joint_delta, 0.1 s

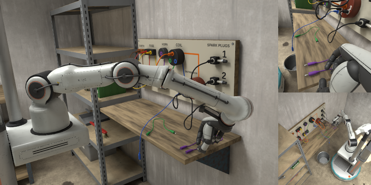R joints 44 76 39 -2 113 -131, 589 -326 784, -32 26 -91, 63 78 0, 17, tips 24 40 155, 24 94 157, 8 62 105, -14 57 94, -30 55 85. Torso joints 513. Base. Camera -118 -1049 1315, 49 83 -26, 85 -52 -7

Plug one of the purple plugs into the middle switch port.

R500499507508487501499t500499500i500499500m500500500r500500499l500500500 B500500500
